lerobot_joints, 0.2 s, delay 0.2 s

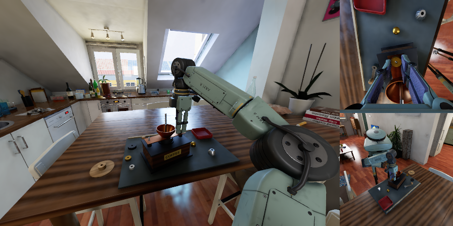R joints 39 122 -67 78 -60 113 110, 703 82 128, 3 3 -100, -84 -54 -4, 24. Torso joints 600. Base. Head 13 19. Camera 247 21 353, 92 21 -32, 22 -97 0
{"j1.pos": 38.5, "j2.pos": 122.1, "j3.pos": -67.3, "j4.pos": 77.6, "j5.pos": -60.3, "j6.pos": 113.2, "j7.pos": 109.9, "grip.pos": 20, "t1.pos": 600.3, "forward.pos": 0.0, "left.pos": 0.0, "turn_left.pos": 0.0, "pan.pos": 12.9, "tilt.pos": 19.0}

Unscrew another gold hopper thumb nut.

{"j1.pos": 37.8, "j2.pos": 119.9, "j3.pos": -64.6, "j4.pos": 77.9, "j5.pos": -62.6, "j6.pos": 115.7, "j7.pos": 77.6, "grip.pos": 11, "t1.pos": 600.0, "forward.pos": 0.0, "left.pos": 0.1, "turn_left.pos": 0.0, "pan.pos": 12.9, "tilt.pos": 19.0}
